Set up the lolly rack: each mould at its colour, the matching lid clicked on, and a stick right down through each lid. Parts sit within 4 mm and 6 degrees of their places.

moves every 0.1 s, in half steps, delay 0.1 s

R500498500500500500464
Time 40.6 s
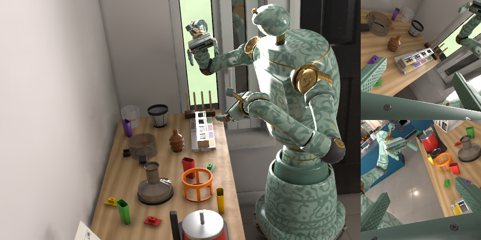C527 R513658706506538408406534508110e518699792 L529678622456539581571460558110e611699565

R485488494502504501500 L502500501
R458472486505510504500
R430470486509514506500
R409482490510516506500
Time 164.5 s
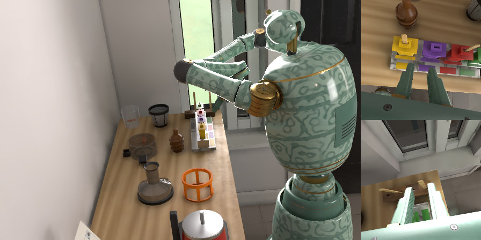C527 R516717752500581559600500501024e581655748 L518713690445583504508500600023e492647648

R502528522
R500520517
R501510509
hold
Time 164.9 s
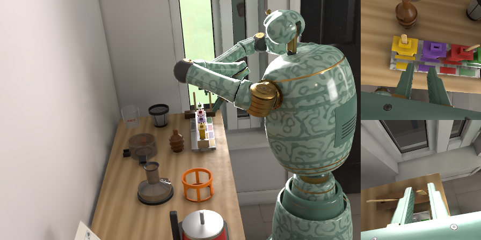C527 R517725758500581559600500501024e582660750 L518713690445583504508500600023e492647648

hold
R500498500500500500484
hold
hold
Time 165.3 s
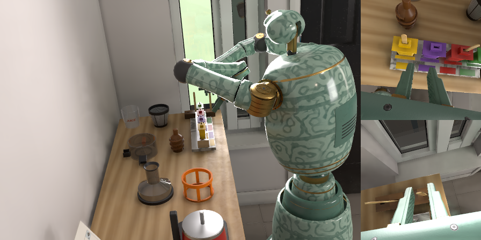C527 R517725758500581559600500501010e582660750 L518713690445583504508500600023e492647648

hold
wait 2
R501462496
R500428496500498500500
R500434496500486500500
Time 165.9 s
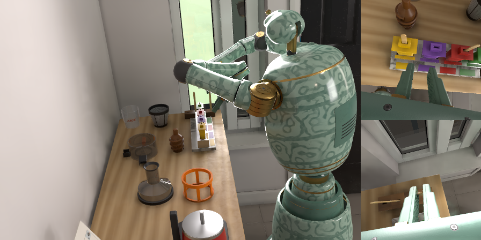C527 R516717758499581559600500501009e583655750 L518713690445583504508500600023e492647648

R497460497500472500500
R494472498500464500500
R495476496498464499500
R496478494498464499500
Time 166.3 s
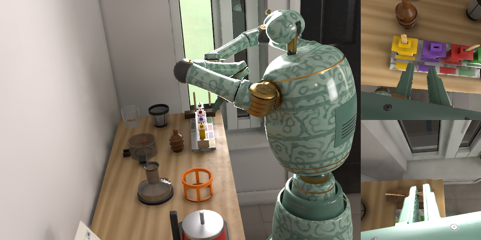C527 R516711757487581557597500523009e587651754 L518713691445583504508500600023e492647648

R496478494498464499500
R496478494498462499500
R497478492500462500500
R495478490500464500500
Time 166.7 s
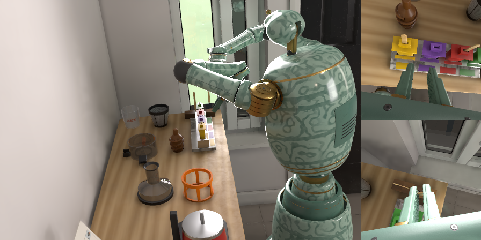C527 R514706756471581550587500549009e594649759 L518713690445583504508500600023e492647648

R496478488498464499500
R496478488498464499500
R496478488498464499500
R497480486499464497500
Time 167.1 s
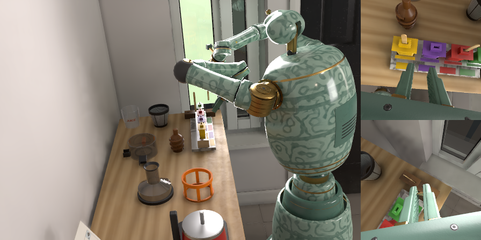C527 R513701753459582540570500571009e600648763 L518713690445583504508500600023e492647648

R498480484499462497500
R498480484500462500500
R498482482500464500500
R497482481498464499500
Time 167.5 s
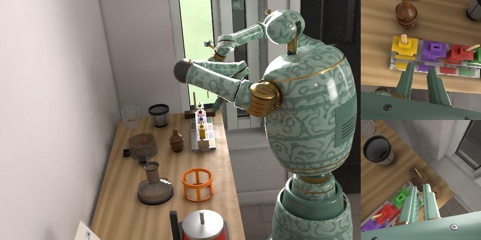C527 R513696750449582525544500590009e606649767 L518713690445583504508500600023e492647648

R497482480498462499500e516500508
R500482478498462499500
R501482477500464500500
R499488476501464498500
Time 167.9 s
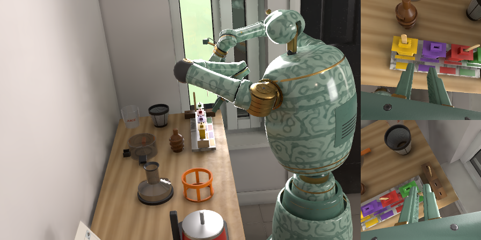C527 R512693746445582511520500598009e609649769 L518713690445583504508500600023e492647648

R498490471499464497500
R498494461498476499500
R499500452500488500500
R498502467500494500500
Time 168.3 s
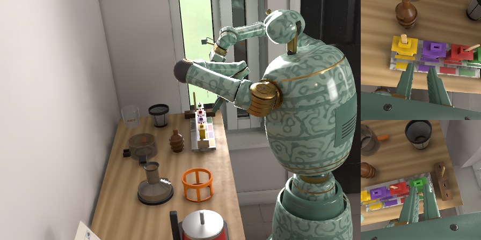C527 R512691738444583499499500600009e609650769 L518713691445583504508500600023e492647648

R498500488
hold
hold
R467502496499502502500
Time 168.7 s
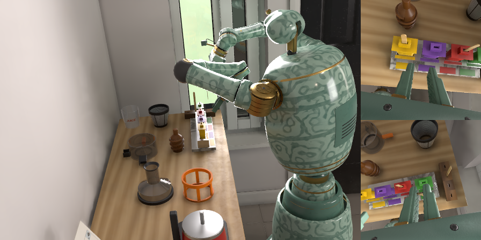C527 R512691736444583498497500600009e607650768 L518713691445583504508500600023e492647648

R438508493501502503500
R446518494501502503500
R471520497
R492512499
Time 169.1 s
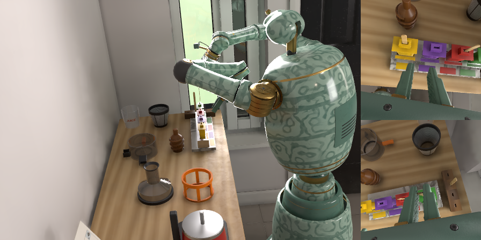C527 R501694735443582499499501600009e600652764 L517713690445583504508500600023e492647648

hold
hold
hold
R500502500
R500506500
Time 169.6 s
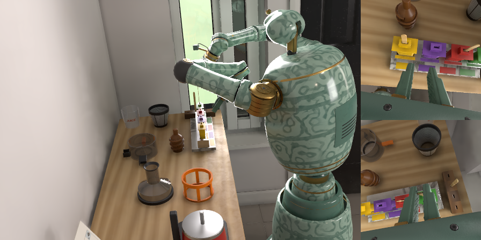C527 R501695735443582499499500600009e599653764 L518713690445583504508500600023e492647648

R500510500
R502514501
hold
hold
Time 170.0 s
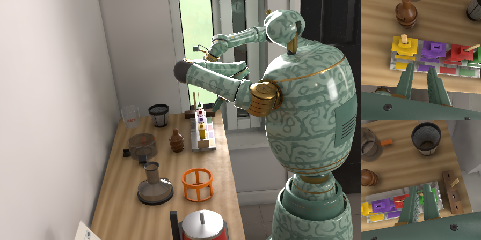C527 R501698735443582499499500600009e599654764 L518713690445583504508500600023e492647648

hold
R501530498
R501562498
R500576500
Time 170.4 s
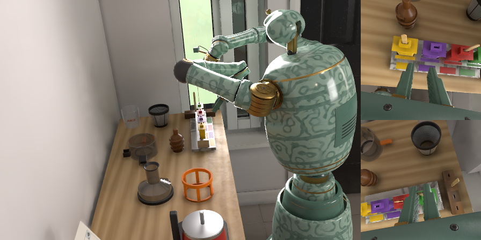C527 R501700735443582499499500600009e599656765 L518713690445583504508500600023e492647648

R500572500
R503560499
R503544499
R501530498501500498500
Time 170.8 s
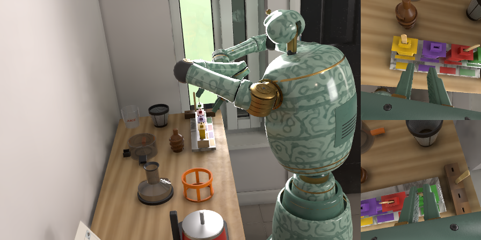C527 R501716735443582499499501600009e598664765 L518713690445583504508500600023e492647648

R501522498
hold
R502506501500500500500
hold
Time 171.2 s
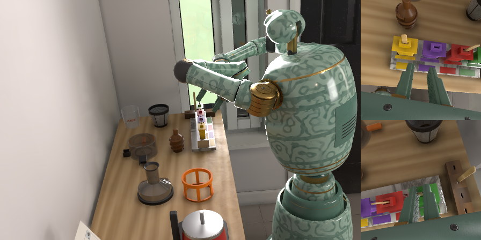C527 R501720735443582499499500600009e598667765 L518713690445583504508500600023e492647648

hold
R500500500500500500500
hold
hold
hold
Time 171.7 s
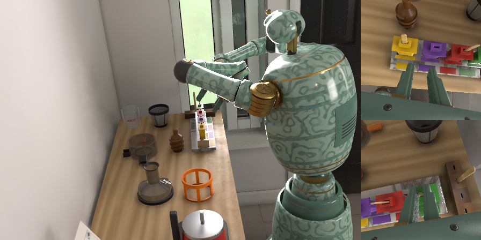C527 R501720735443582499499500600009e598667766 L518713690445583504508500600023e492647648

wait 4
R500498500500500500514
hold
hold
hold
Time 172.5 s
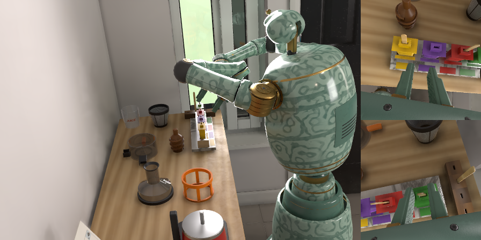C527 R501720735443582499499500600023e598667765 L518713690445583504508500600023e492647648

L500498500500500500504
R507482498 L497488507500510500500
R515456500 L494470521499526502500
R533448515 L490462531499534502500
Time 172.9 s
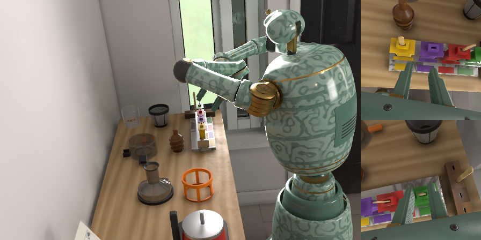C527 R502718735443582499499500600023e598666766 L517711692445583507513500599027e492646647

R552462538501500503500 L487466540499538502500
R562484555500500504500 L484474547502538501500
R567498565499500504500 L482478551502538501500
R571502566499500504500 L480482550501538503500
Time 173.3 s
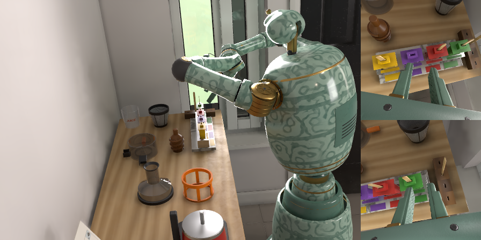C527 R513711744441580499499500600023e610662772 L514705701449583523541500591027e491643641

R571502566500500504500 L483486549501538503500
R563504559500500504500 L483490549502536501500
R549510549 L482492551502536501500
R530510533 L480494550502538501500
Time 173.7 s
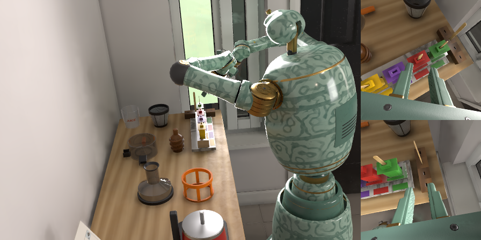C527 R527712758438578500499500600023e629665778 L509702713457582537565501576027e489645638

R514504514 L482496551502538501500
L483498549502538501500
L483500549502538501500
L483504549502538501500
